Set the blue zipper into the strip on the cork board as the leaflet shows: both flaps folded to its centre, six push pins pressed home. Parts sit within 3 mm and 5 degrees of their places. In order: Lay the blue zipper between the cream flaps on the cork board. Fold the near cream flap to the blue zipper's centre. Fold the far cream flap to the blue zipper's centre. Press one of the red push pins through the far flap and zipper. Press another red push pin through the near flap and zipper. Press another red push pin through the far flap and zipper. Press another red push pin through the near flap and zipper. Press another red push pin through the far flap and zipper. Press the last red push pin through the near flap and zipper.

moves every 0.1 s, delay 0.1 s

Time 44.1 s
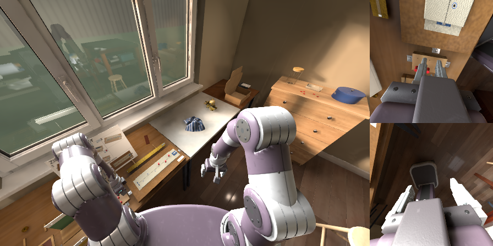C543 R537670326500600499600500502094e542548300 L400714317500600501572500430024e406587310

L483500485
L491499493
L497498498
hold
L500499499500500500500
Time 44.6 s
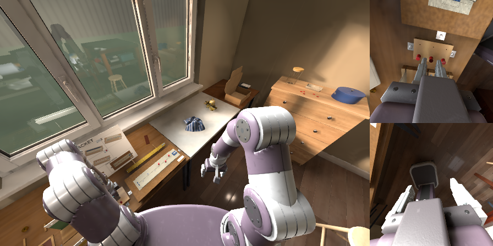C543 R537670326500600499600500502094e542548299 L396714313500600500572500430024e403588306

hold
hold
L501506500
L501512500
L501513499
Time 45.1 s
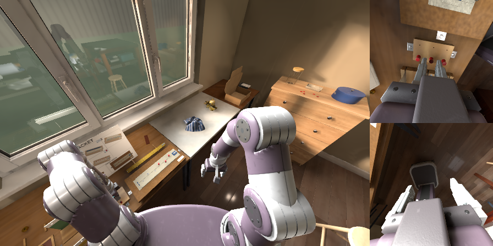C543 R537670326500600499600500502094e542548300 L396716313500600500572500430024e403589306

L500510499
L500505499
L501501499
hold
L501499500500500500476
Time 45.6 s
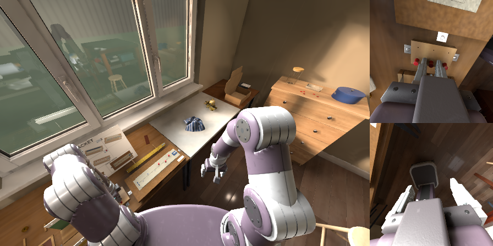C543 R537670326500600499600500502094e542548299 L396720313500600500572500430024e403594306

hold
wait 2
L500498499
L500491499
L501482499
L502473499
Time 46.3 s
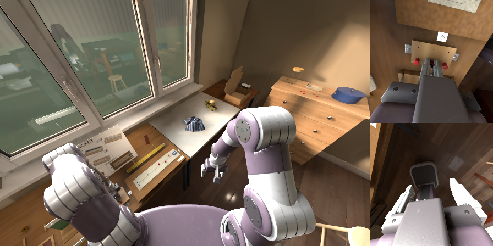C543 R537670326500600499600500502094e542548299 L395719313500600500572500430010e403592306

L505469502
L517475512
L530483524
L538492531
L542499531
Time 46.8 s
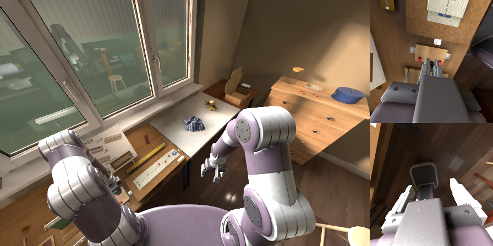C543 R537670326500600499600500502094e542548300 L404705321499600500572500430010e413579314

L542501531
L541501530
L541501531
L542501531
L542501531
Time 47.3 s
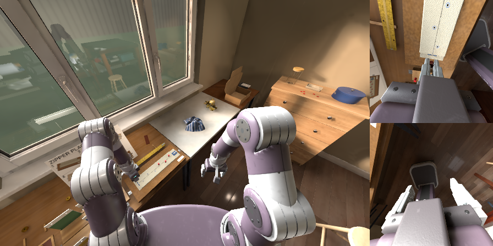C543 R537670326500600499600500502094e542548299 L424705337499600500572500430010e428579325

L541501532
L539502531
L534504528
L521510517
L508516505
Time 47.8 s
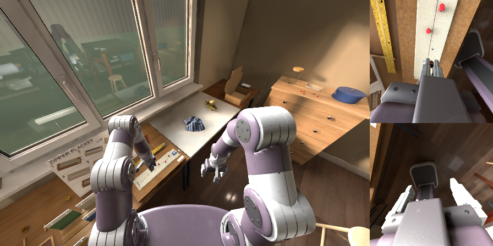C543 R537671326500600499600500502094e541548299 L444706354499600500572500430010e446583333

L501511500
hold
hold
hold
L500505499
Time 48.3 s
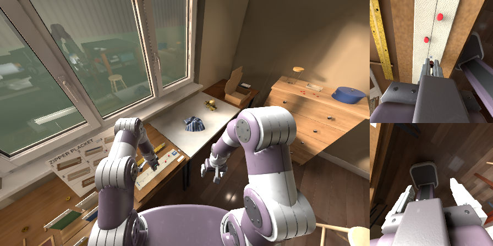C543 R537670326500600499600500502094e542548299 L446711356500600500572500430010e448587334

L499510498
L500509500
L501507501
L501507500
L500507499
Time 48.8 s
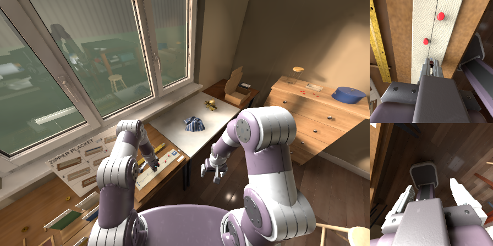C543 R537671326500600499600500502094e542548299 L447715356500600500572500430010e447591336

L500508499
L500509499
L500509499
L500511499
L500509499
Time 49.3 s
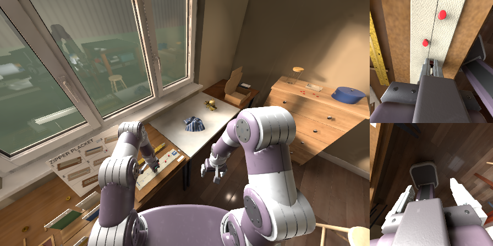C543 R537671326500600499600500502094e541548300 L446719356500600500572500430011e447594337

L500508499
L500504499
L500500499500500500514
L500499499
hold
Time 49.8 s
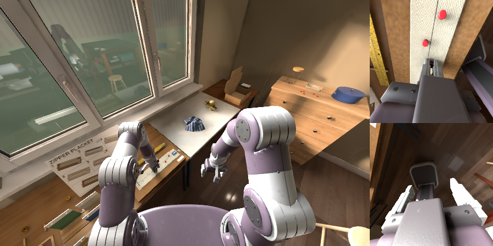C543 R537671326500600499600500502094e542548299 L446719356500600500572500430019e447594337

hold
L501497499
L500489499
L497482496
L488483485
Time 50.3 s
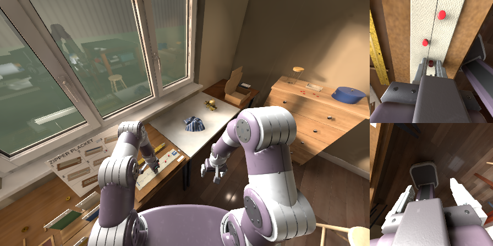C543 R537670326500600499600500502094e542548299 L446717356500600500572500430024e447592336

L478488474
L471495467
L468500464
Re500500502 L468502463e470500481
Re500500503 L468502463e472502471
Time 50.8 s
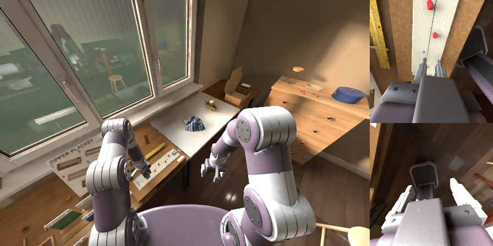C543 R537670326500600499600500502094e542548299 L432712340500600500572500430024e433586329

Re500500502 L468501463e473503465
L468501464
L467501464
L467501464
L469501466
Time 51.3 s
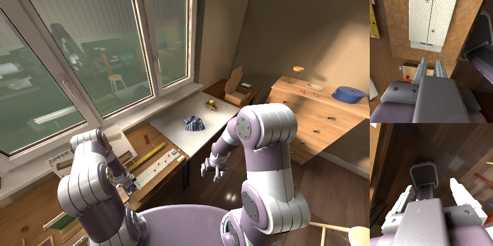C543 R537669326500600499600500502094e542547300 L416712321500600501572500430024e420586314

L472500470
L478500477
L484500484
L491499492
hold
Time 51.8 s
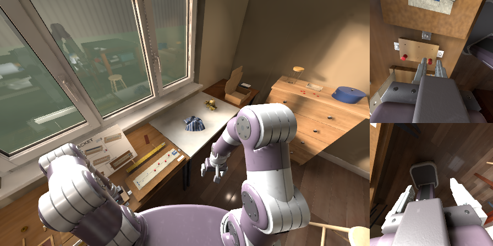C543 R537669326500600499600500502094e542547300 L403713307500600501572500430024e409587301

hold
hold
L501506500
L501512500
L501513500
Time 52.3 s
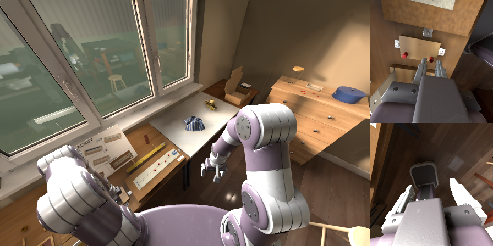C543 R537669326500600499600500502094e542547300 L402714307500600500572500430024e409588300

L500510500
L501505499
hold
hold
L500499499500500500476
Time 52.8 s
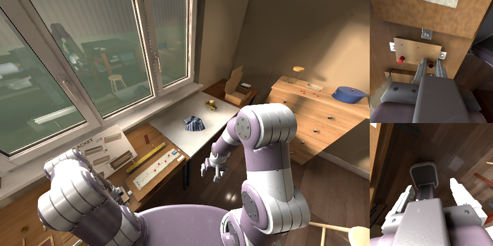C543 R537669326500600499600500502094e542547300 L402719307500600500572500430024e409593300

hold
hold
hold
L501498500
L501491500
L500483500
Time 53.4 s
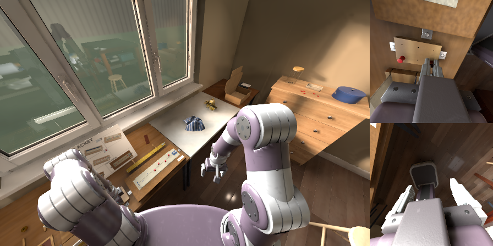C543 R537669326500600499600500502094e542547300 L402719307500600500572500430010e409593300

L501474500
L503469502
L513475515
L523484530
L529492538
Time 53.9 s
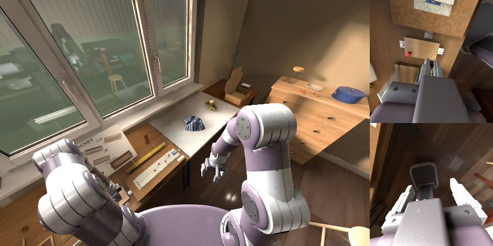C543 R537669326500600499600500502094e542547301 L404706310499600500572500430010e412580303

L531498540
L531501540
L532502539
L532501539
L532501539
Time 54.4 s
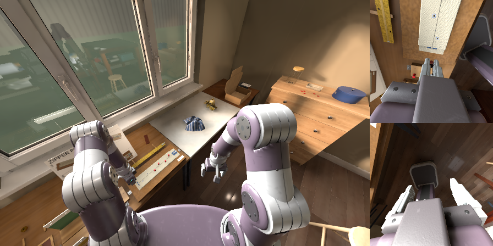C543 R537669326500600499600500502094e542547300 L420704332499600499572500430010e426578320

L530503538
L526505534
L516511520
L506515507
L501511500
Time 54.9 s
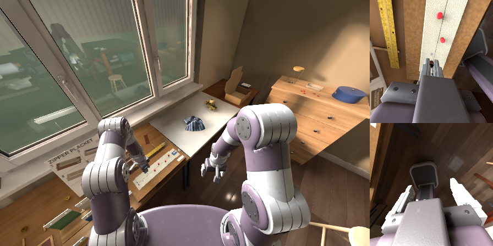C543 R537669326500600499600500502094e541547300 L433707350500600499572500430010e438583330

hold
hold
hold
L500504499
L500508498
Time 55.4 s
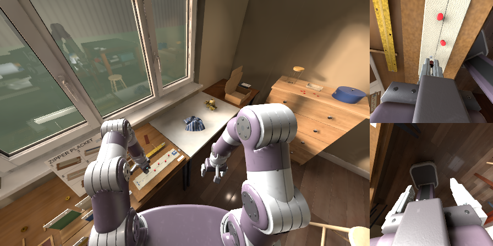C543 R537669326500600499600500502094e542547300 L434710350500600500572500430010e438586331

L500508499
L501506501
L501507500
L500507499
L500507499
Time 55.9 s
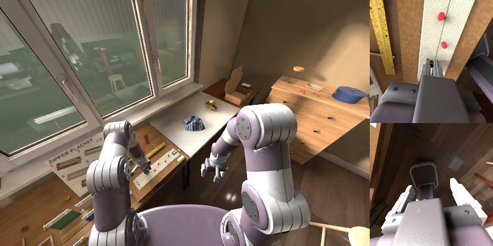C543 R537669326500600499600500502094e542547300 L434715350500600500572500430010e438590332

L500509499
L500509499
L500509499
L500508499
hold
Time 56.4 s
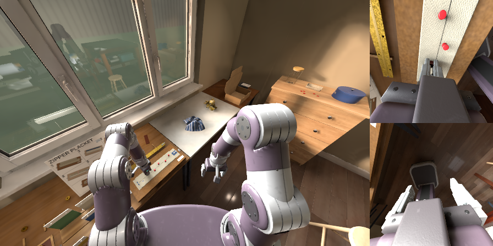C543 R537669326500600499600500502094e541547301 L433718351500600500572500430010e437593334

L501504499
L501500499500500500514
L501499499
hold
hold
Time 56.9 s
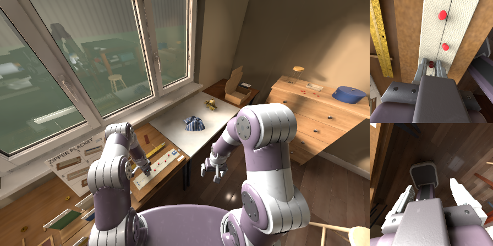C543 R537669326500600499600500502094e542547300 L434717350500600500572500430024e438593333

L500497499
L499489499
L497482497
L486483489
L473489480
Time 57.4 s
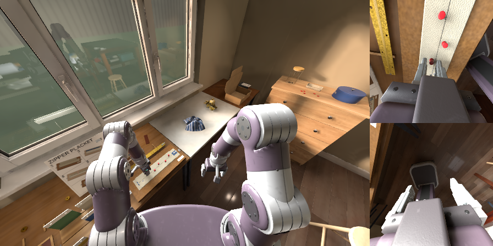C543 R537669326500600499600500502094e542547300 L433713350500600500572500430024e437589331

L465495474
L462500472
L461502472
L461503471
L461502471
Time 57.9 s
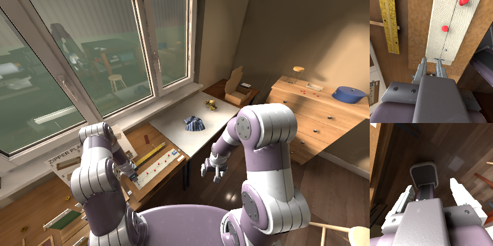C543 R537669326500600499600500502094e542547300 L415711337500600500572500430024e421586324

L461502471
L463502473
L466502476
L474501481
L483500487
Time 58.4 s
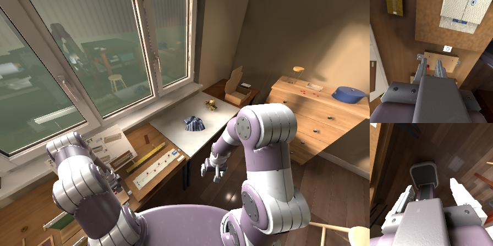C543 R537669326500600499600500502094e542547300 L394713322500600500572500430024e403587312

L492500493
hold
hold
hold
L500505500
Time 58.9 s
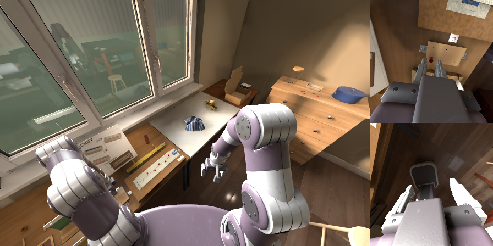C543 R537669326500600499600500502094e542547300 L389713319500600500572500430024e400588309

L500512500
L501513499
L501510499
L501505499
hold
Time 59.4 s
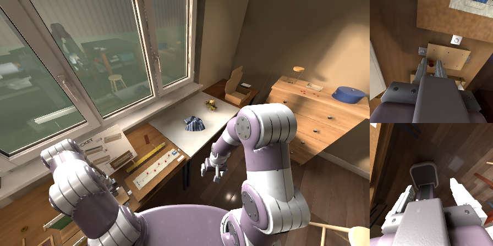C543 R537669326500600499600500502094e542547300 L389719319500600500572500430024e399593310

hold
L501499499500500500476
hold
hold
hold
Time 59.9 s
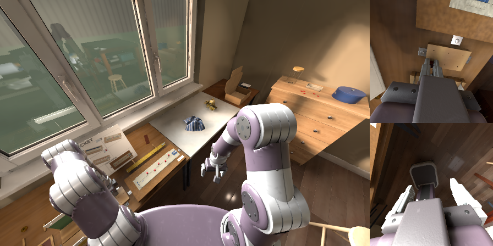C543 R537669326500600499600500502094e542547300 L389719319500600500572500430010e399593310

L500497499
L500490499
L501482499
L502473500
L505469501
L520475508
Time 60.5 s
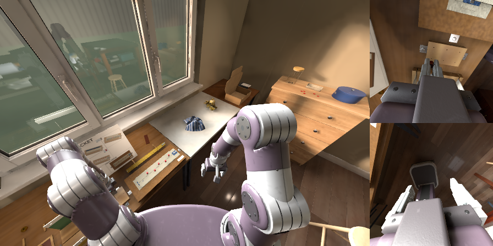C543 R537669326500600499600500502094e542547300 L389712319500600500572500430010e401586309

L536484516
L544492521
L547497522
L549499521
L548500521
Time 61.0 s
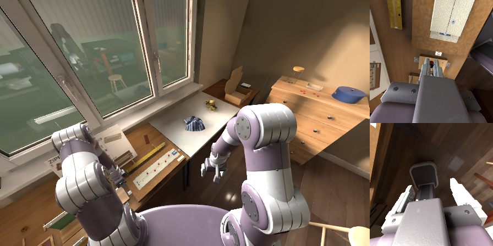C543 R537669326500600499600500502094e542547300 L407704328499600500572500430010e415579316

L546502520
L540504518
L525511511
L509516503
L501511500
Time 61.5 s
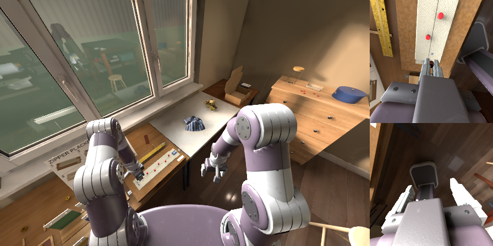C543 R537669326500600499600500502094e541547300 L428707338500600500572500430010e432581326

hold
hold
L501499499
L501500499
L500505499
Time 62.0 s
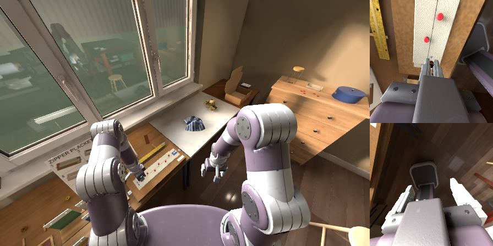C543 R537669326500600499600500502094e542547300 L429710338500600500572500430010e432584327

L500509499
L500508499
L501506500
L501507500
L501507499
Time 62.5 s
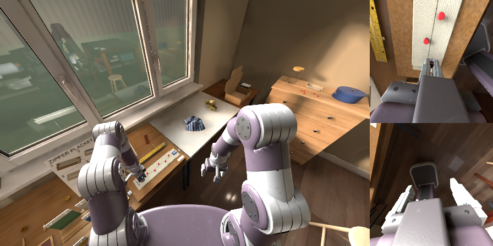C543 R537669326500600499600500502094e542547300 L429714338500600500572500430010e432587328

Re500500501 L500507499e501509498
L500508499e500510499
Re500500501 L500509499e501510500
L500509499e500510501
L500508499e500509501
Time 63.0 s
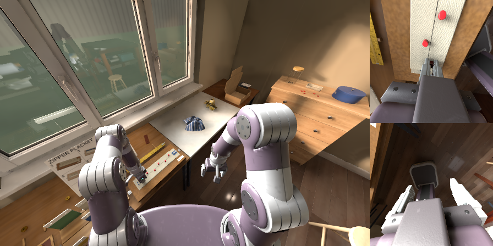C543 R537669326500600499600500502094e541547300 L429717338500600500572500430010e431591329

hold
L500504499
L500500499500500500514
L500499499
hold
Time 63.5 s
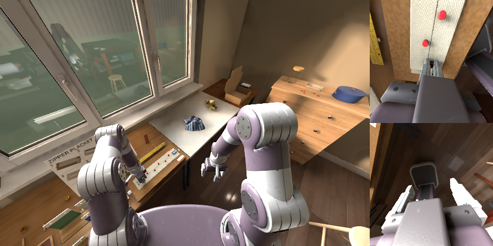C543 R537669326500600499600500502094e542546300 L429717338500600500572500430024e432591328

hold
L501496499
L501489499
Re500500502 L500479499e501480499
Re500500501 L500467500e502469496
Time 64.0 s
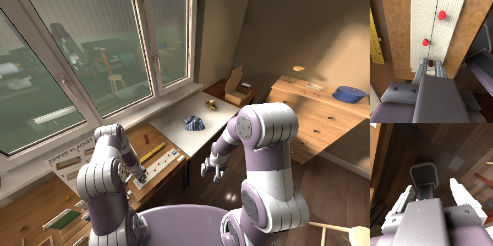C543 R537669326500600499600500502094e542546300 L429714338500600500572500430024e432586327

L502459500500500500540
L513458500499500500540
L524461501499500500540
L531467503499500500540
L534474503
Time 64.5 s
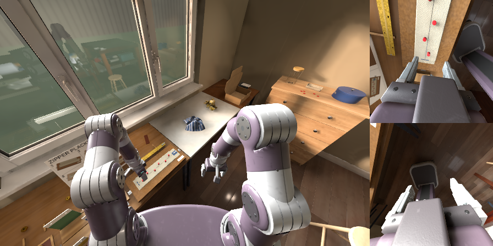C543 R537669326500600499600500502094e542547300 L434695339499600500572501430064e438570321

L528482502
L519488501
L510494500
hold
hold
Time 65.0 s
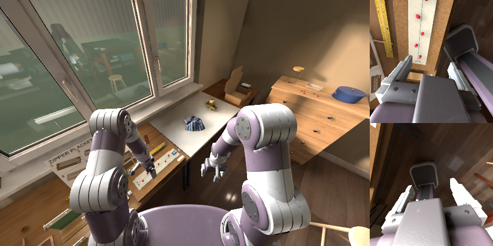C543 R537669326500600499600500502094e541547300 L446686340499600500572500430094e448563317

hold
hold
L501499499
hold
hold
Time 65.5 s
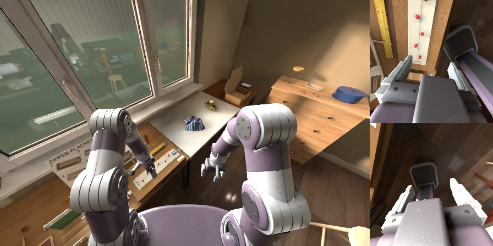C543 R537669326500600499600500502094e542547300 L447686340500600500572500430094e448563317

hold
hold
hold
hold
hold
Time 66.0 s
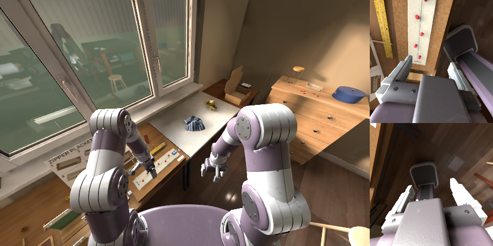C543 R537669326500600499600500502094e542547300 L447686340500600500572500430094e448563317

done
